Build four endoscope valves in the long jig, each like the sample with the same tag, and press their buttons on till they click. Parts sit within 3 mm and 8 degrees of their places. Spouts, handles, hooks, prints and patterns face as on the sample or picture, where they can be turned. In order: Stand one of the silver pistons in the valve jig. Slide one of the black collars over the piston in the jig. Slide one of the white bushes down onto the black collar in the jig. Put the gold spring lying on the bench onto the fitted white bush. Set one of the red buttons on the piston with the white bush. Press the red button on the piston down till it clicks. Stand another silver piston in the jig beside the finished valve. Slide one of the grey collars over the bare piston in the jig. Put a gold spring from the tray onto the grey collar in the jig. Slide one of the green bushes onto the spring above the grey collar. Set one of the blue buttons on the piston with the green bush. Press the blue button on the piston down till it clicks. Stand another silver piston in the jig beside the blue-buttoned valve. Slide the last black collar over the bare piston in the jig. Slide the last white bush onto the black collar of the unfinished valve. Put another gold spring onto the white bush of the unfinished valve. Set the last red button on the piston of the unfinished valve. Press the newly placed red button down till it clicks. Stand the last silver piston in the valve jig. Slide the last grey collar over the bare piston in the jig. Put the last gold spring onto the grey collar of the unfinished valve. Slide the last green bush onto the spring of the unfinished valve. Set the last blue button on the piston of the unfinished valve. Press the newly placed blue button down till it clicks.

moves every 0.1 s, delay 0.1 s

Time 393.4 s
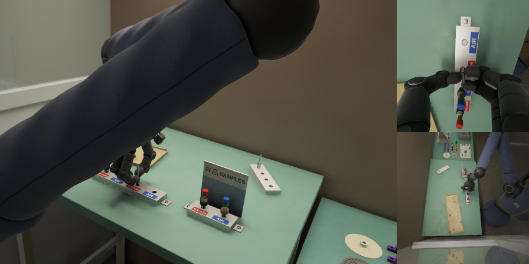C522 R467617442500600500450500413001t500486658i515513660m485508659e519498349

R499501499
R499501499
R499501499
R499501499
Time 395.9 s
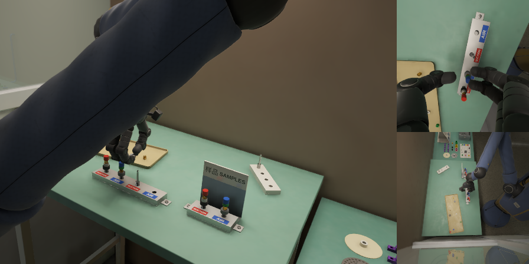C522 R460604455500600500469500405025t500475659i515524660m485523660e510490359

R477498544500481500500e492501551
R477500542501481500500e484495546
R477502542501481500500e480493543
R478505542501481500500e487504545
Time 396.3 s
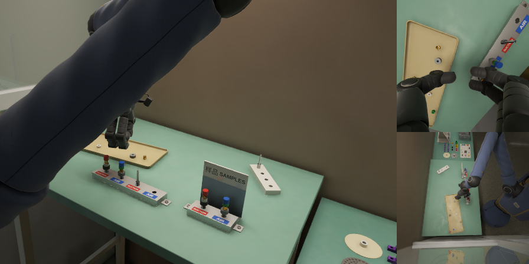C522 R450604474501600499498499400026t500475659i515524660m485523660e502487381

R478508542502481501500e493512546
R480510541501482501500e488508543
R480510540501482500500
R478510541502481500500e480507542
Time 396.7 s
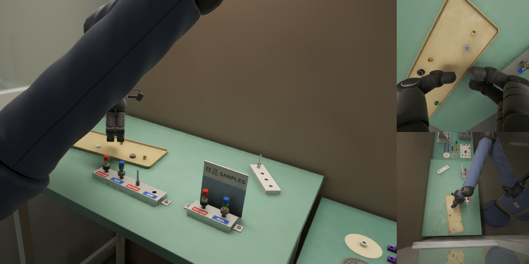C522 R440609493500600498526498404026t500475659i515524660m485523660e493488401

R478511542502481500500e486515543
R480513541501482500500e488519543
R482512537501484501500e490520539
R484511531502486501500e493521533
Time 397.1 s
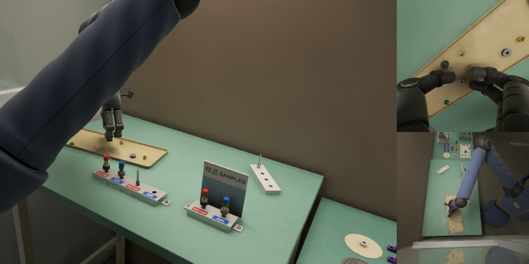C522 R430615511500600499552499414026t500475659i515524660m485523660e484494419

R489511520502490500500e501522525
R494510510501495500500e503518517
R498506504501498500500
R498501500
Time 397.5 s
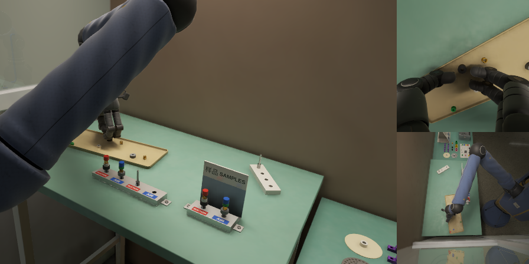C522 R427620518500600499560499420026t500475659i515524660m485523660e484500427

hold
hold
R499501499
R499504499
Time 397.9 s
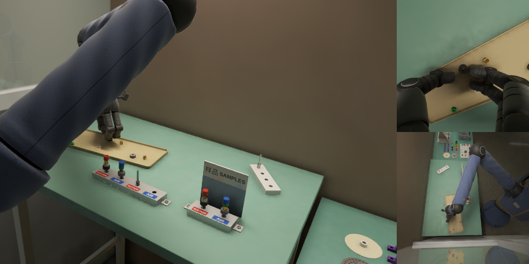C522 R427620518500600500560500420026t500475659i515524660m485523660e484500427

R499505499
R499504498
R499503498
R500503499
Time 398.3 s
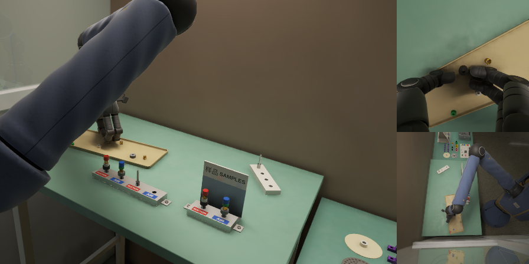C522 R426623517500600500560500420026t500475659i515524660m485523660e484501428

hold
R499499499
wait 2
Rt500505500i500496500m500496500
Ri500495500m500495500
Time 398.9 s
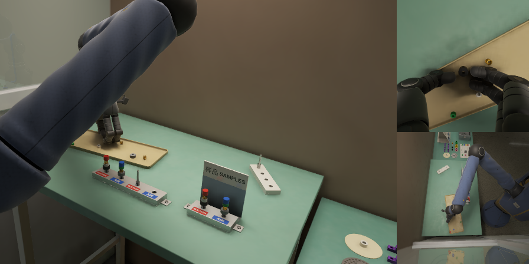C522 R426624517500600500560500420026t500475659i515524660m485523660e484502428

Rt500505500i500495500m500495500
Rt500503500i500495500m500495500
Rt500503500i500495500m500495500
Rt500503500
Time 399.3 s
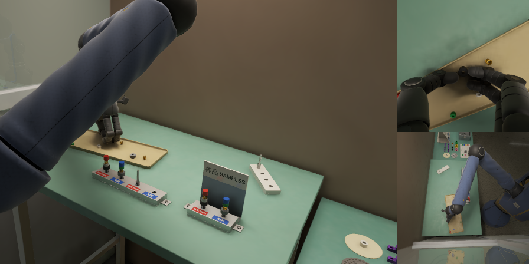C522 R426624518500600500560500420014t500480659i515518660m485518660e484502428

Rt500499500i500499500m500500499
Rt500500498i500499498m500500499
Rt500501498i500498498m500499499
Rt500502498
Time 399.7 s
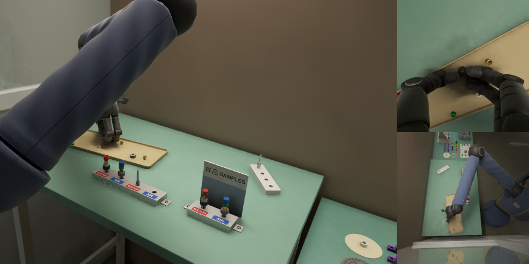C522 R426624518500600500560500420013t500480658i515516660m485516659e484502428

Rt500503499i500498500m500498500
hold
hold
R500491498i500497499m500499500
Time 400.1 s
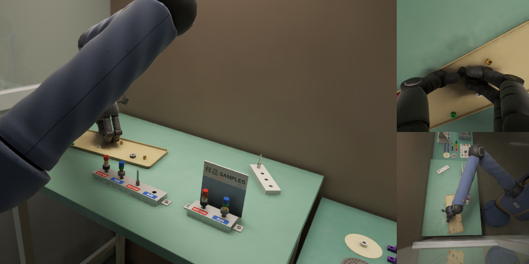C522 R426624518500600500560500420011t500481658i515517660m485514659e484502428

R501484497500501500500i500496499
R504480488500505500500
R509479477500509500500i500497499
R515480466500514500500t500501500
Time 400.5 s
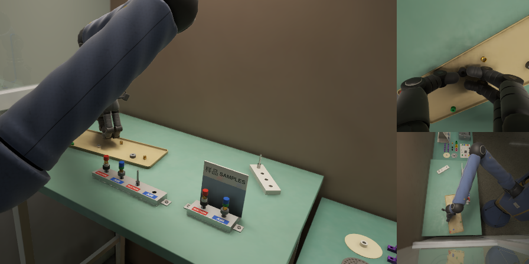C522 R428618514500600500556500417010t500482658i515516661m485513659e488499422

R519483459500518500500e534508470
R520485456500519500500
R520486455499520500500t500502499
R519486454499520500500t500503499i500497499m500499500
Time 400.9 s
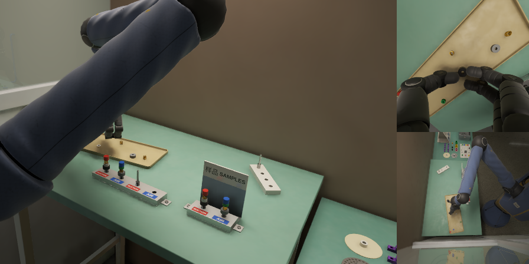C522 R437610497500600501532501405010t500481659i515516660m485513659e504503406

R519487454499520500500i500496498
R520488454498520499500
R520489455498520499500t500503499m500499500e528520469
R518491458498518500500i500495498e526521470
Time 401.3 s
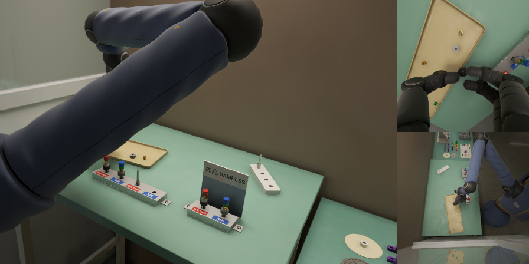C522 R447605477500600501502501400009t500482659i515516661m485512659e518510390

R516493463498516500500e518510469
R515494465499515499500e511501467
R515495465499515499500e508497464
R515496465499515500500e503491459
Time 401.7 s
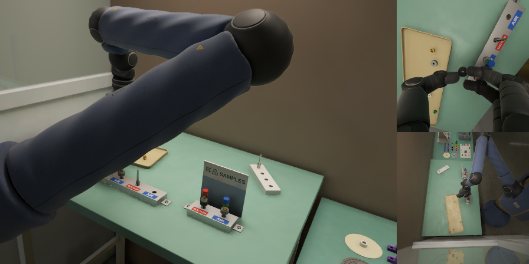C522 R455603461500600501477501403009t500482659i515516661m485512659e525513374

R515498465499515500500e498484455
R515501466499515499500e493480454
R512504471499512500500e491481459
R508506480500508500500e490484470
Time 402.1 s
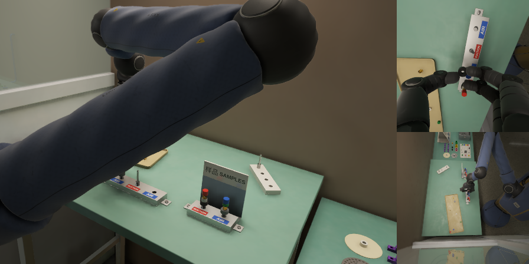C522 R462603447500600500455500410009t500482659i515516661m485512659e523505354

R504505489500505500500e492489483
R501502496
Rt500502499i500496498m500501500
hold
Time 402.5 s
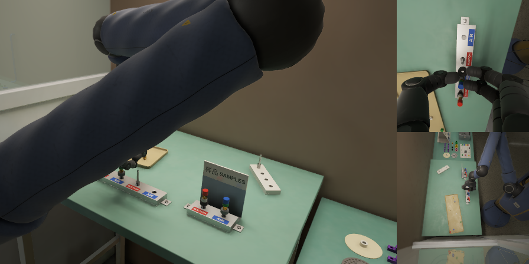C522 R464605443500600500450500413009t500482659i515516661m485512659e521502349

hold
R502500497e499499497
R507502495e497496492
R508502495e495494490
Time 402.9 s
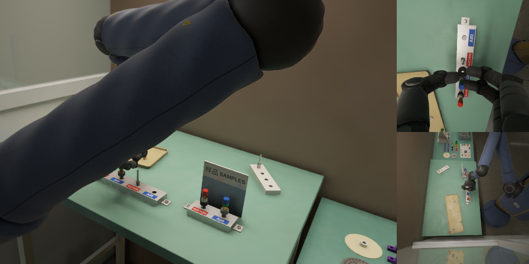C522 R465606443500600500450500413009t500482659i515516661m485512659e520500348

R505502496e494493492
R502502498e496496496
R500502499
R499501499
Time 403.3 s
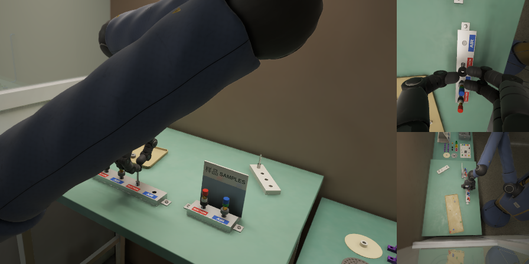C522 R467608442500600500450500413009t500482659i515516661m485513659e518498346

R499501499
R498501499
R498501500
R499501500
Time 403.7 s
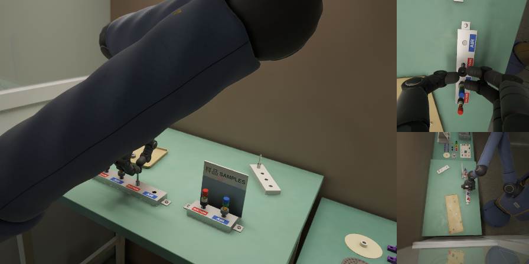C522 R467609442500600500450500413009t500482659i515516661m485513659e519498346

R500501499
hold
hold
R499500499
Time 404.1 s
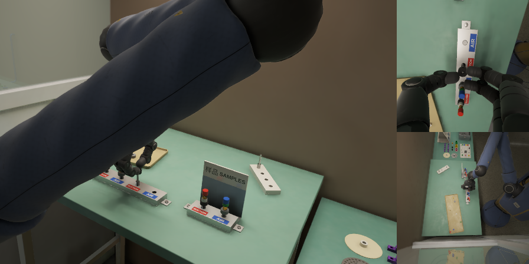C522 R467610442500600500450500413009t500482659i515516661m485513659e519499347

R499506499
R499511499
R499512499
R499510499
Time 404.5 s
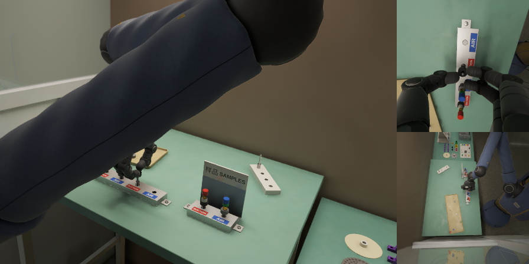C522 R467613442500600500450500413009t500482659i515516661m485513659e521501349

R499507498
R499505498
R499502499
hold
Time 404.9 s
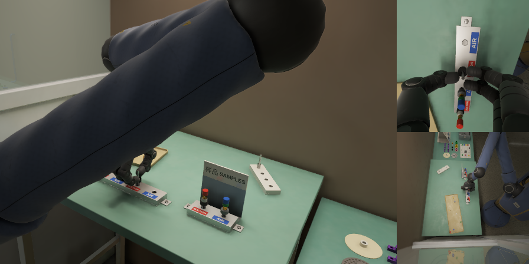C522 R467617442500600500450500413010t500482659i515516660m485513659e522502350

hold
Rt500501499i500498499
R499500499t500500501i500499500
Rt500498500i500502500m500502500
R499497499t500497500i500503500m500503500
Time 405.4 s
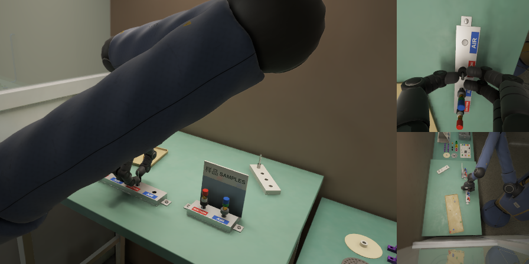C522 R467617442500600500450500413010t500481659i515516660m485513659e522502350

R499490499t500495500i500505500m500505500
R499481500i500505500m500506500
R495473505500502500500t500498500i500503500m500505501
R490470512500504500500m500504501
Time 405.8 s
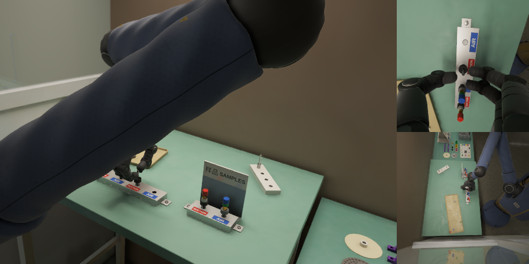C522 R466610443500600500449500414020t500477659i515521660m485519659e519499348

R482477524500507500500t500501500
R476487534500510500500e486487539
R473494540500512500500e484488547
R472497541500513500500e484491547
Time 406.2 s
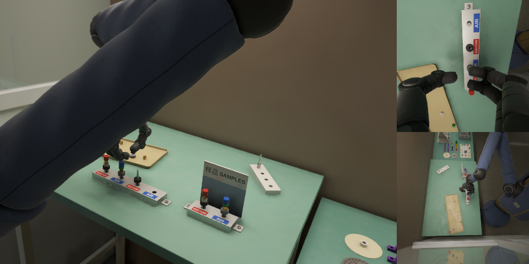C522 R456603457501600500437500422020t500478659i515521660m485521660e511491363

R472499540501513501500
R472501539501512501500
R472506538501512501500
R472511539501512501500
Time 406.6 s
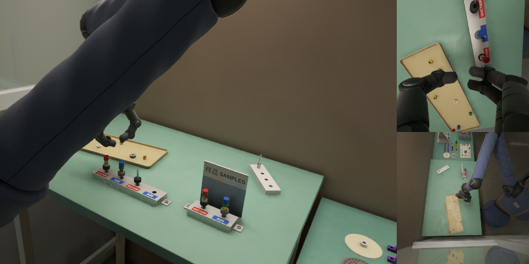C522 R444605474501600499424500435020t500478659i515521660m485521660e501488384

R473513539501512501500
R474513538502512500500
R474514537502512500500
R475514536501511501500
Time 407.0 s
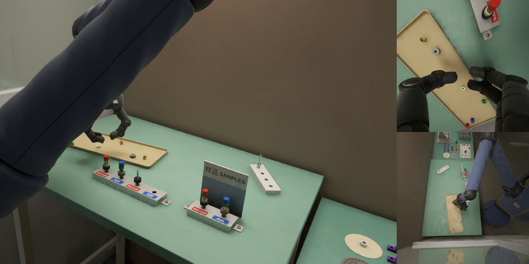C522 R431611492501600499413500450020t500478659i515521660m485521660e490488404

R477514533501510501500e492519540
R482514527502509501500e498523535
R489513517502506501500e499517524
R493510508501503500500e499511515
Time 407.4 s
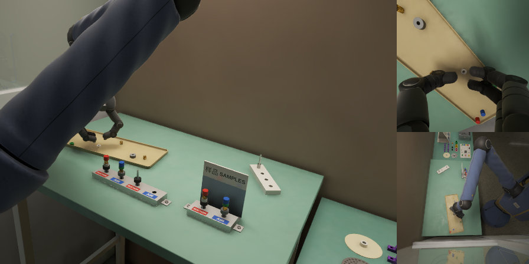C522 R423618504500600499408500462020t500478659i515521660m485521660e486494418

R496505502e501507508
R499501500e502504502
Re502503501
hold
